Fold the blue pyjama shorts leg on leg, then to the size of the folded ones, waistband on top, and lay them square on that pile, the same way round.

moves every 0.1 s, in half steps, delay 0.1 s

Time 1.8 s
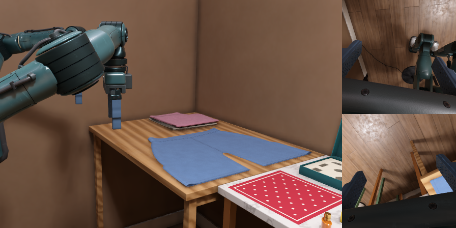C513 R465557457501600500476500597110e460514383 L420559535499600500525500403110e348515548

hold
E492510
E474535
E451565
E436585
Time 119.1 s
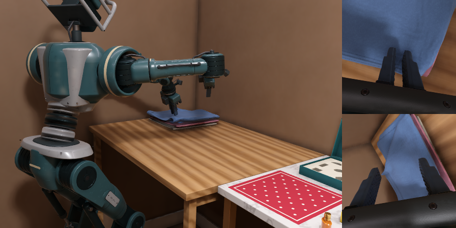C513 R547569664508574567511566426060e538528552 L507601669522589541559521422012e422549664

hold
hold
L500504500
L502508499
L503512496
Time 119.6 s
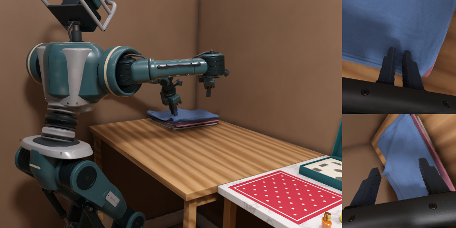C513 R547569664508574567511566426060e538528552 L507601669522589541559521422012e422549664

L503514496e501502497
L501516497e502500499
L501516497
L503516496
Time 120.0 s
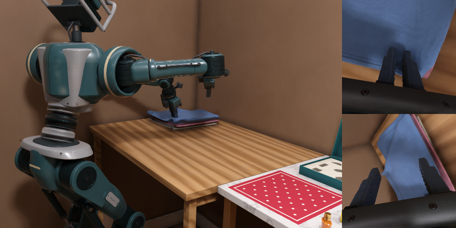C513 R547569664508574567511566426060e538528552 L507604668522589541559521422012e422550663

L503516496
L501514497
L501510497
L502506499
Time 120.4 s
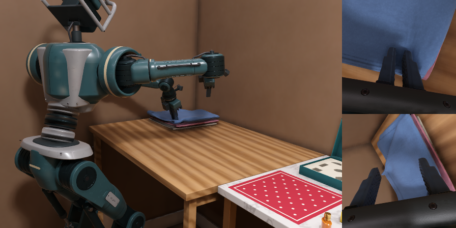C513 R547569664508574567511566426060e538528552 L508607667522588541559521422012e423552662

hold
hold
R500498496498500501540 L499494498498500501540
R500494491498500501540 L498482496498500501540
R500490488500500500540 L498476496500500500540
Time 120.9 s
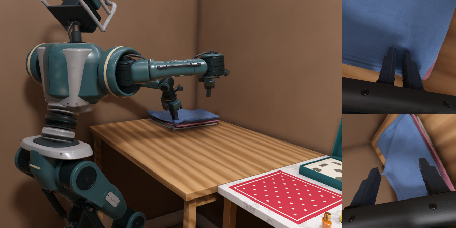C513 R547569664507574566511566425065e538528552 L508607667522589541559521422012e423552662

R501490486500500500536 L500474496500500500540
R501490486 L499474498500500500540
R502490483497498499500 L499474498500500500540
R501488481 L498472496500500500540
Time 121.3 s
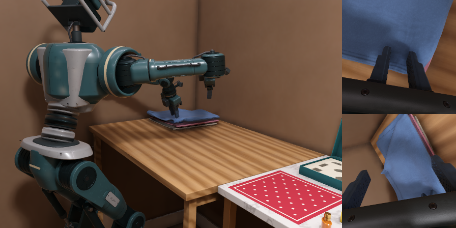C513 R548567661507575566511565425105e538527549 L508601666522589541559521422035e422549663

R501486481 L498470492499500498540
R501486481498500501500 L500468487499498498540
R500486479 L499464482499498498540
R502486478 L497458479499498498540
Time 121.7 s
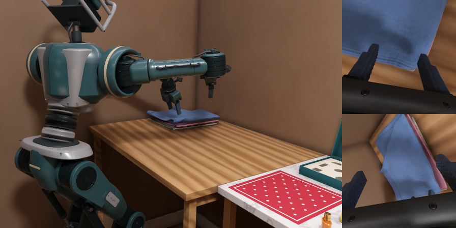C513 R548564657507576565512564424110e538526545 L507594664523589540560520423071e423546664

R503484476498498501500 L497456479497498499534
R501484477 L499458478496498497500e503474501
R501484477497500499500 L498458476
R502484478497500499500 L497458477499498498500
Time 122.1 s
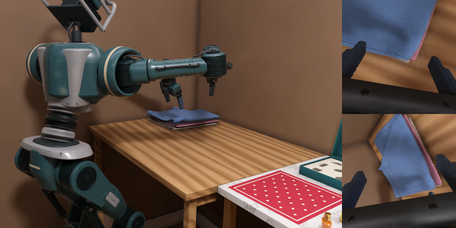C513 R548560651506576564512564424110e538526541 L507585659524589539562517423107e423541664

R502486478 L498458476498498496500
R502486478498498501500 L499456478498498496500
R500486479 L499456478496498497500
R500486479498500501500 L497458477497498499500
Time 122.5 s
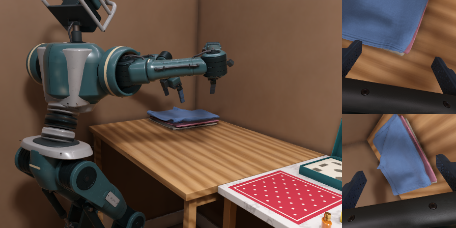C513 R549557646506577563513562423110e537526537 L506575654525589538563515424109e424537663

R501486481 L498458476499498498500
R501486481 L498458476498498496500
R502490483497498499500 L497456479496498497500
R500490484 L497456479497498499500
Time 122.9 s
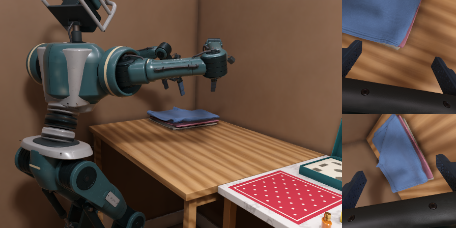C513 R549554643506578563512562422110e537525535 L506567650526589537564513424109e425534662

R501490486 L498458476499498498500e506462490
R502492487 L498458476498498496500e502448492
R501492490e498492492 L497460479498498496500e499452494
L498474488e498474496
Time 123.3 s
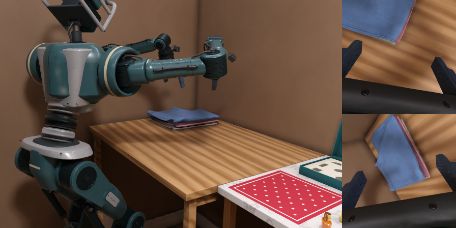C513 R549552639505578562513561422110e536525532 L505556644527589536566510426109e426523660

R499500498 Le501492497
R500502500498500501500
hold
hold
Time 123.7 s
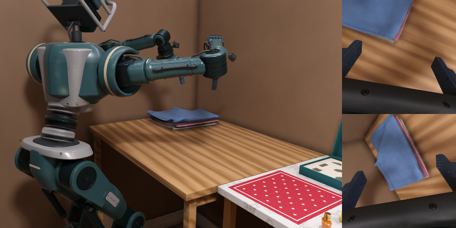C513 R549552639505579561513560421110e536525532 L505554643527589536566510426109e426522659

hold
hold
hold
hold
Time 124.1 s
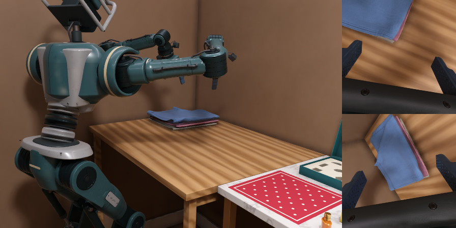C513 R549552639505579561513561421110e536525532 L505554643527589536566510426109e426522659

hold
hold
hold
hold
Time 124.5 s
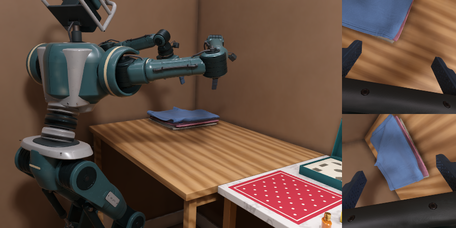C513 R549552639505579561513561421110e536525532 L505554643527589536566510426109e426522659

done
